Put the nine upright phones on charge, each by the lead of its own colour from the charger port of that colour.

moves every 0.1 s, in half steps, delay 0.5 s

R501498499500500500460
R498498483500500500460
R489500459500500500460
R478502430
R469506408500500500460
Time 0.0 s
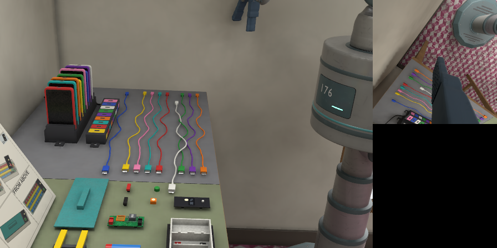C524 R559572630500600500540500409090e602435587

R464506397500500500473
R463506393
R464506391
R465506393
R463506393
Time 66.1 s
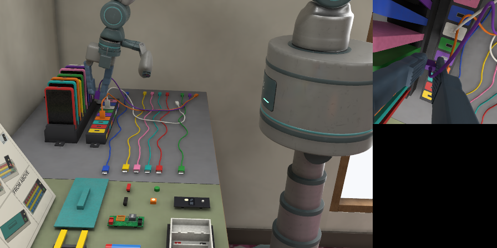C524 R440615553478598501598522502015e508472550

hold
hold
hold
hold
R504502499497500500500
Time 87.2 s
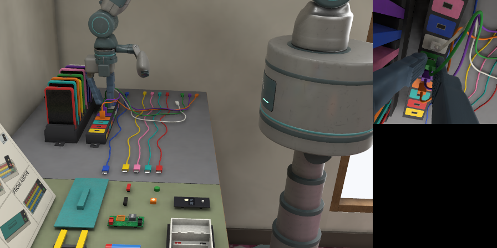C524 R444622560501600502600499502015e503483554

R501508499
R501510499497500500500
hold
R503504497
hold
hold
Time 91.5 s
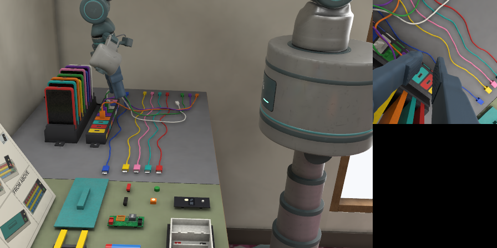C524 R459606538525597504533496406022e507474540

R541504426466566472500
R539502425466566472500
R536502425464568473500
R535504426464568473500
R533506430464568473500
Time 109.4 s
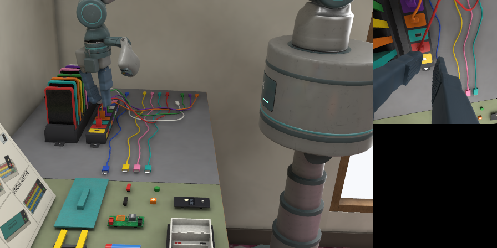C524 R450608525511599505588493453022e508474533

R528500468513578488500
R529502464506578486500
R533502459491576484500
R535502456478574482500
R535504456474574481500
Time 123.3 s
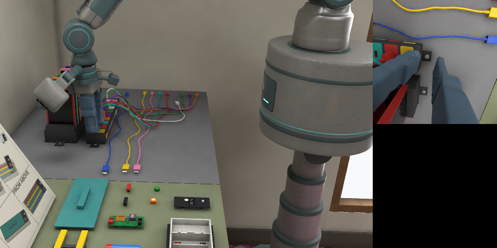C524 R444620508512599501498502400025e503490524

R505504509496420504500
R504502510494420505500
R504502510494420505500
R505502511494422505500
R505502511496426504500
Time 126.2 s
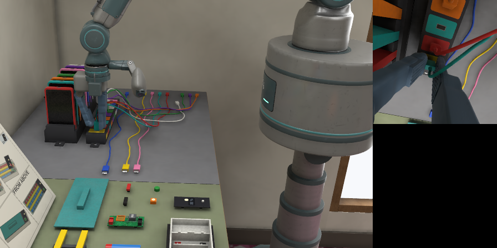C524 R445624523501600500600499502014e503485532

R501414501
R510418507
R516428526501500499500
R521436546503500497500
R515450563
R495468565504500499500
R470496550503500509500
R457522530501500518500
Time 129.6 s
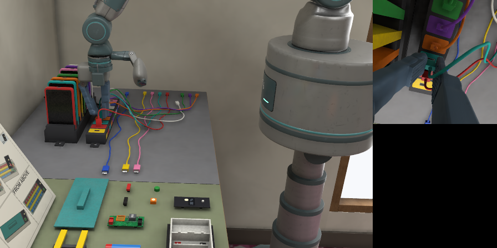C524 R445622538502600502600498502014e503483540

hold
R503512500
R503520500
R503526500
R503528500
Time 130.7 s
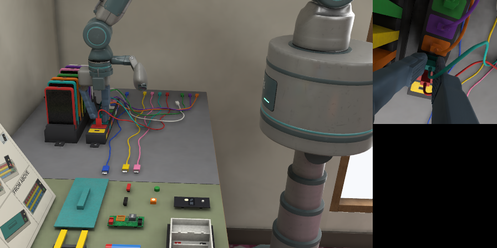C524 R445625538501600502600498503014e502486540

hold
R503500500500500500510
R503500500500500500507
hold
R503498500
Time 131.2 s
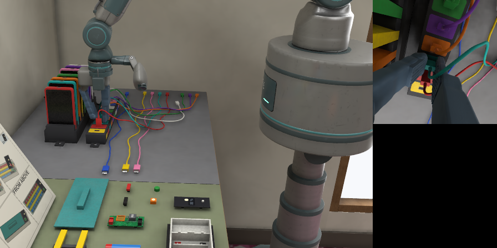C524 R445625538502600503600498503014e502485540

R503490500
R503476500
R503454500
R503434500
R506428495501510499500
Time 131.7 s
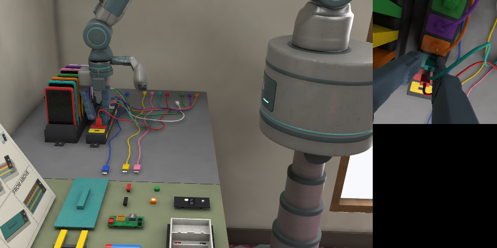C524 R445625538502600503600498503022e502485540

R512440486504528496500
R515458478509548492500
R516474474510566490500
R519486471512576489500
R524492470512578489500
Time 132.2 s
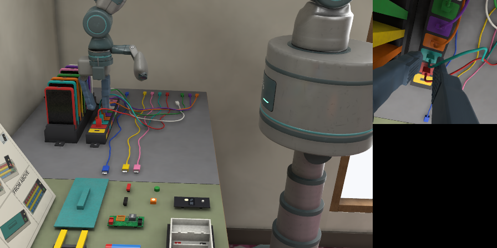C524 R445613537502600503600498501022e506476540

R524492467512578489500
R524492467513578491500
R524494467513580491500
R524496464510580490500
R525498463510578490500
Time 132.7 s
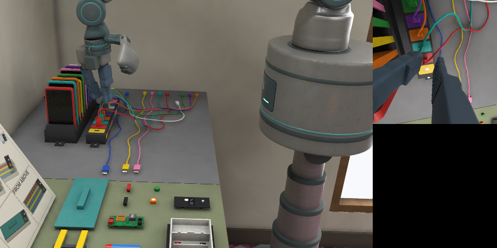C524 R450607531513599508584493446022e507475534

R525498463510578490500
R525500460503576486500
R527502453489576483500
R527506450479574481500
R529504449474574481500
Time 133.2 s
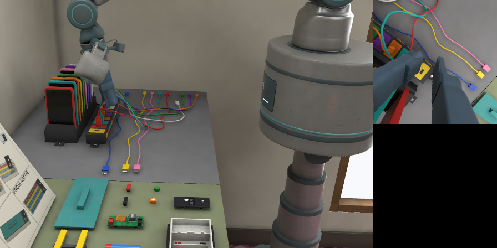C524 R455606521527596505529497404022e506479531

R529506446474574481500
R526508446474574481500
R523510446474574481500
R521510450474574481500
R520512451475572482500
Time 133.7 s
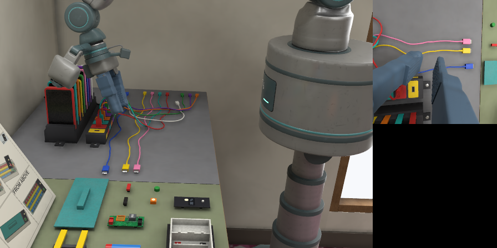C524 R462608509536590475462490408022e505481534

R520516454476568484500
R521526453481558485500
R524542450486544488500
R526550451490530493500
R520544462493522496500
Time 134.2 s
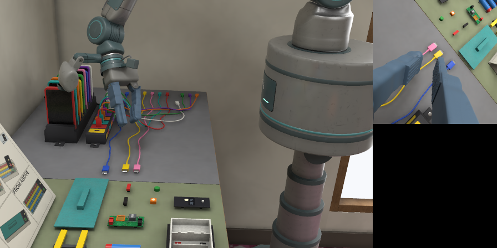C524 R467610497524576440416486448022e504482539

R515528478494514497500
hold
R503500500
hold
hold
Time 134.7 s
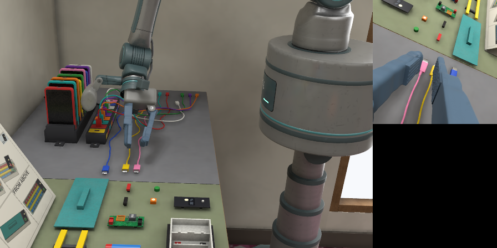C524 R472620484503565424401492489022e502487537

R501512499500506500500
R501526499500508500500
R503528497500506500500
R501520499500504500500
R501512499
R503512500
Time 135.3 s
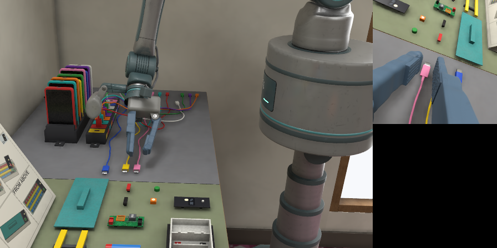C524 R473623482501564423400493493022e501491536

R501512501
R501512501
hold
hold
R518498502501490501500
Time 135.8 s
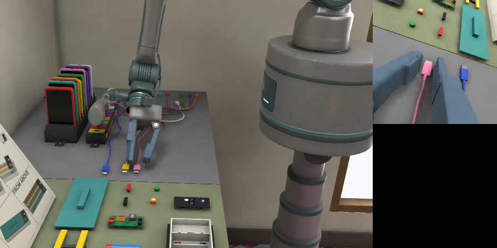C524 R473629482497564423400493498022e499496535

R534498501500478500500
R555498503500464500500
R563496506500456500500
R563496509500456500500
R551498510500464500500
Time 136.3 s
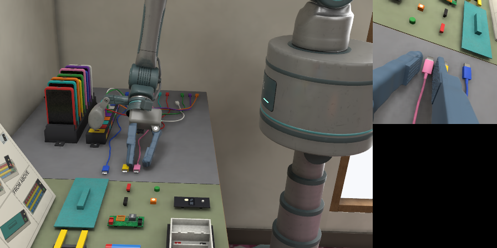C524 R473631482497564423400493498022e499498535

R532498508500478500500
R514498503496492498500
R501494499482498492500
R499492496468498486500
R500492497464498485500
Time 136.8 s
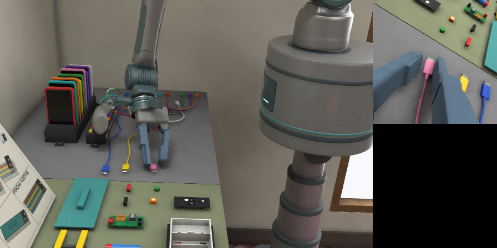C524 R486631483522564427406493466022e499498535

R501492499468498489500
R501494499480498494500
hold
hold
hold
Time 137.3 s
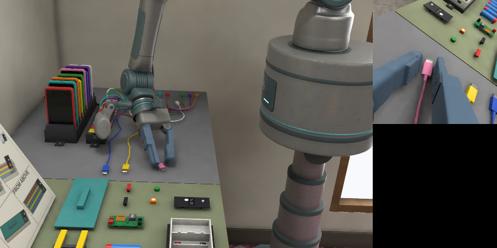C524 R489630484531552420409493460022e497508539

R504494502500498500500
R507490504500496500500
R504492504500496500500
hold
R501502501
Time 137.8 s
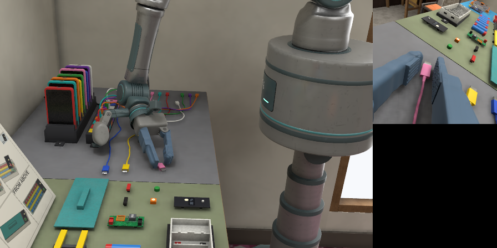C524 R489629483535541415409492459022e496513540

R503506500
R503508500
R501508499
hold
hold
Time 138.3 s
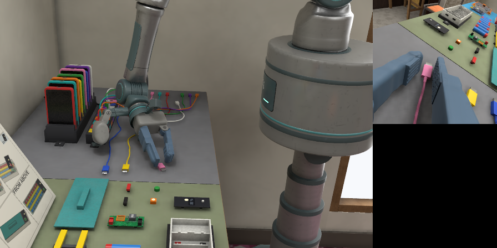C524 R489629484537541416410493457022e496513541

R501502499501500501490
R501502499501500501490
R501502499500500500490
R501502499500500500483
hold
hold
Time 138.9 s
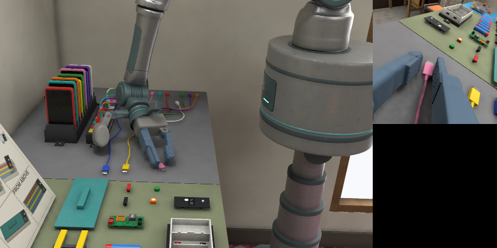C524 R489630484537540416410493457022e496514540

hold
hold
R500474500
R499448501503500503500
R491436511513502505500
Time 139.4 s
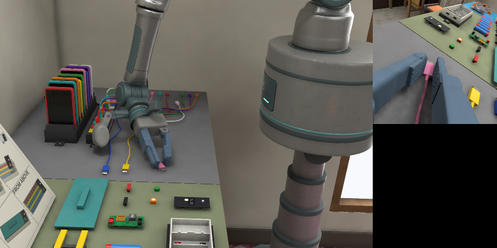C524 R489630484537540416410493457014e496515540

R484446521524506505500
R469460534545510510500
R460472545563514515500
R454476554576514517500
R451476556579516517500
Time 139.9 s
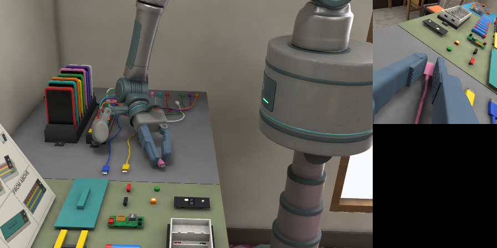C524 R489624484536542417410492457014e497505541

R450476555574516518500
R452476554572514518500
R456480549566514518500
R456482544562512516500
R458486540558512515500
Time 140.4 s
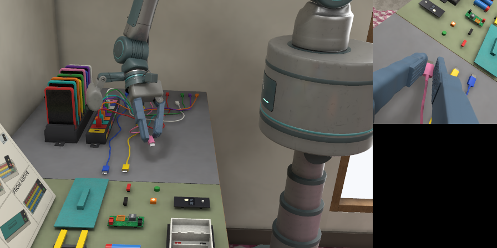C524 R480616494521579443406501466014e507476535

R453488541556512513500
R448492541551512513500
R438500542541508511500
R432510539532506508500
R431520534525506507500
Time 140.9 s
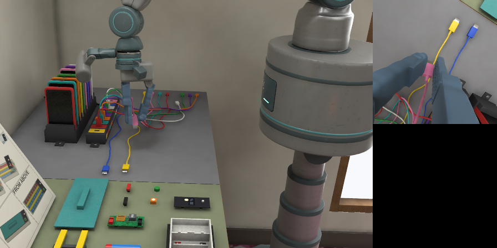C524 R469611506505599489402503478014e514466525

R434522529522504506500
R443520524520504506500
R457516518515502505500
R476510512510502505500
hold
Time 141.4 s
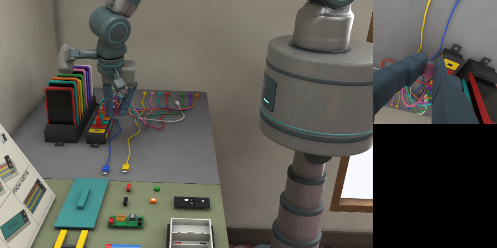C524 R455611515496596527401500488014e512474517

hold
hold
R501514501500498497500
R503530503
R503534503500498497500
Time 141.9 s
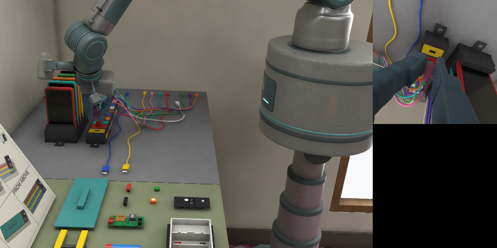C524 R441616520494591541400497491014e507487515

R503524503
R503516503
R503512503499500501500
R501510501496500501500
R503510503493500501500
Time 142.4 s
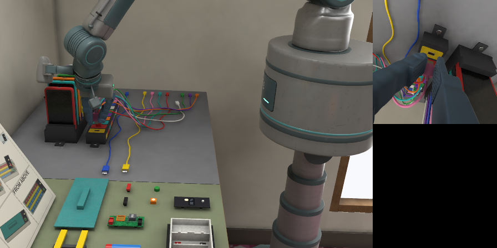C524 R441619520494591542400498490014e506490514

R503512503492500500500
R503514503492500500500
R503514503
hold
R503512503
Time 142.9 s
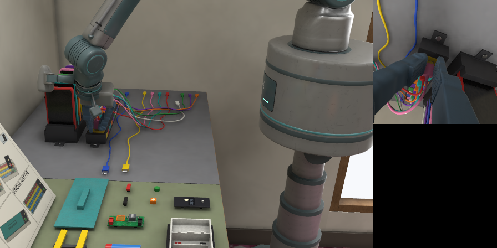C524 R441624520494591541401498490014e505494514

hold
R503510503497500500511
hold
hold
hold
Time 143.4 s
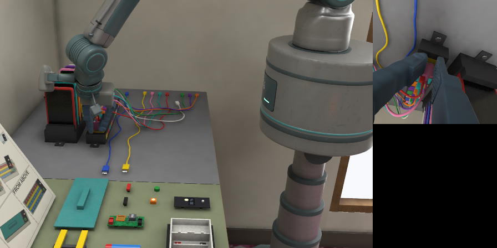C524 R441625520494593537401498490014e504493516

R504506502
R502500490
R501494477500498500500
R501486458496482496500
R506476453490464490500
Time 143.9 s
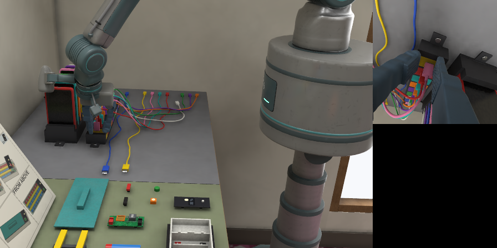C524 R441625520495593536401498490025e504493516

R505478465485444484500
R506486480482432481500
R506492492481428480500
R504494493481426477500
R506494495481426477500
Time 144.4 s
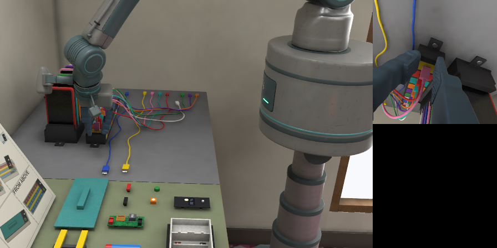C524 R441624516494593536401500485025e505493514

R509492495481426477500
R509492497480426478500
R509494497480426478500
R508498500481424477500
R510498502484424480500
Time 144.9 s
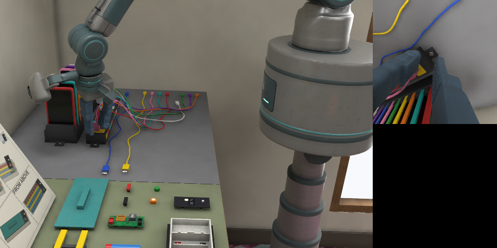C524 R442621509496599517431510428025e506487518

R508500503488422490500
R507498504492422500500
R507500507493420504500
R505502509494420505500
R504504510496420504500
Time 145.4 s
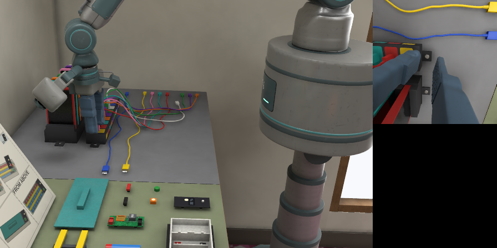C524 R444620508508600503485504401025e504489523

R504504510496422504500
R505504509494422505500
R507504510494422505500
R504502510494422505500
R504502513496426504500
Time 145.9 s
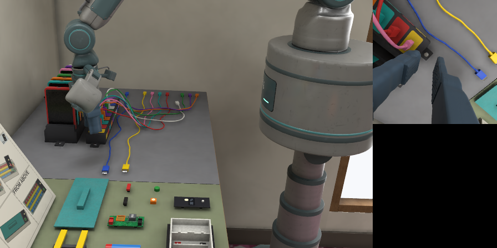C524 R445621509509600502553497415025e504488524

R505504517496440504500
R505504523497458503500
R504504537499478501500
R501502545
R500500541
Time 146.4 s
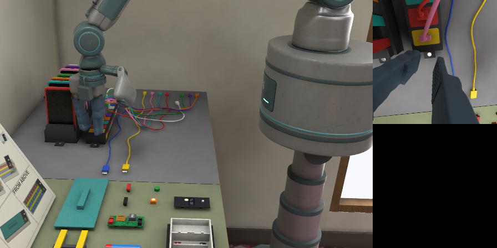C524 R445623511503600502595498470025e504486525

R496498528
R498498516
hold
hold
hold
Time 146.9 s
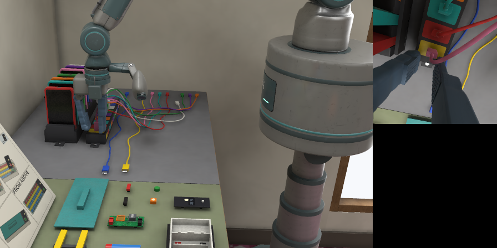C524 R446625519500600500600500502025e504485530

R503498500500500500475
hold
hold
hold
hold
hold
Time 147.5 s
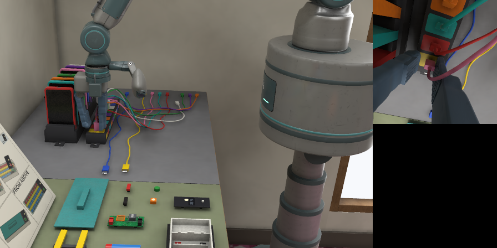C524 R445625523500600500600500502025e503485532

hold
hold
R500468500
R500440500
R501416501
R507420507
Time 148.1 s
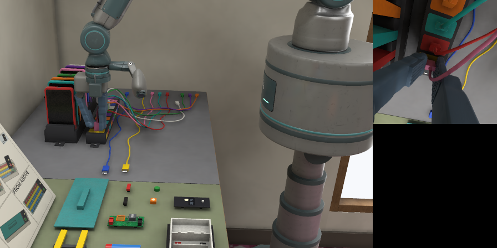C524 R445625523501600500600499502015e503485532

R512436527
R518450552501500499500
R528466580
R534476595501500499500
R538482602
R538484602504500499500
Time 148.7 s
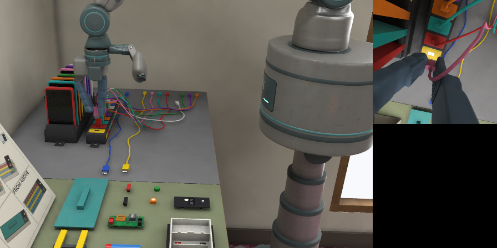C524 R446610523500600500600500502015e509473534

R538484602
R532484599504500499500
R517486594
R497490588503500497500
R473494574
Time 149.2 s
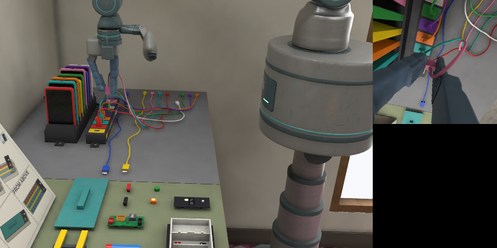C524 R452603545501600500600499502015e513464547

R455498564
R444500552
R442502546501500504500
R449516537501500516500
R459532527502500528500
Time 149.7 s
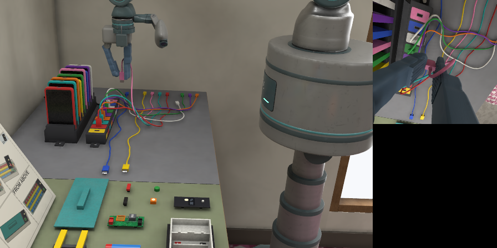C524 R456600567502600502600498502015e515462558

R477548513500500535500
R489558502500500535500
R499564499
R503564497
R510552496500500489500
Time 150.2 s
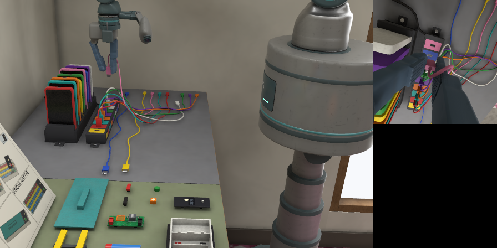C524 R443602581499600502600501502015e511471565

R520536498501500475500
R526514498500500467500
R527502499501500469500
R518496499501500480500
hold
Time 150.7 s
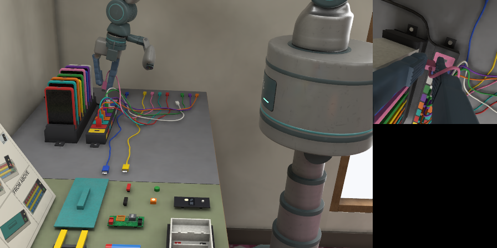C524 R439619583479598502598521502015e507480568

hold
hold
hold
hold
R502496496
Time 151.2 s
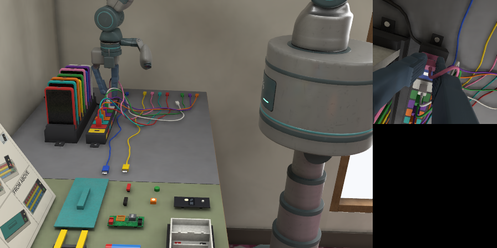C524 R444622583501600503600499502015e504486568

hold
R502496496501500499500
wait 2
R504498502517500501500
R504500504537500501500
R503500503551498502500
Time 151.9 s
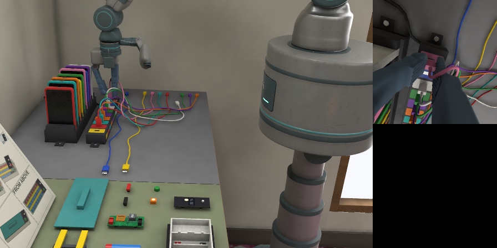C524 R444622583501600503600499502015e504486567

R503498503554498502500
R503496503550500500500
R501496504540500501500
R500498503527500502500
R501502501516498502500
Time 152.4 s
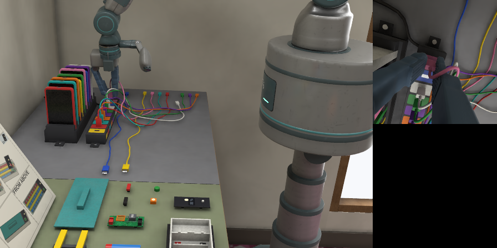C524 R444622583502598519600498502015e504485563

R501506501508500500500
R501508499
R501506499500500500500
hold
R503506500
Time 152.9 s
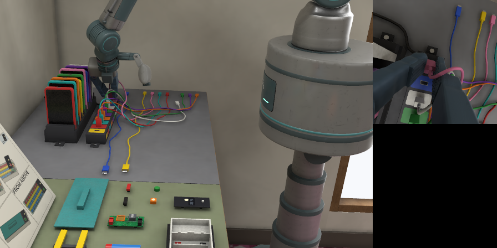C524 R444623584500586550600499502015e501490550

hold
hold
R503510500
R503514500
R503516500
hold
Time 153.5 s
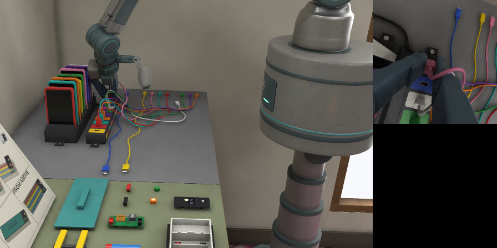C524 R444623584500585553600499502015e500492549

hold
R504514502
hold
hold
R504512502496500498510
R504512502496500498508
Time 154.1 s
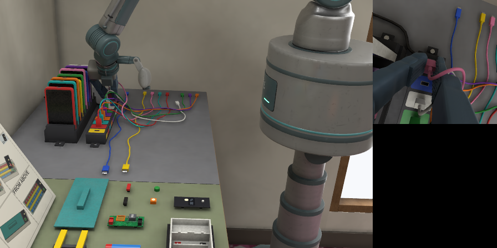C524 R444624584500585553600499502014e500492549

hold
hold
R504506502489500500500
R506504500467500500500
R506502497449500501500
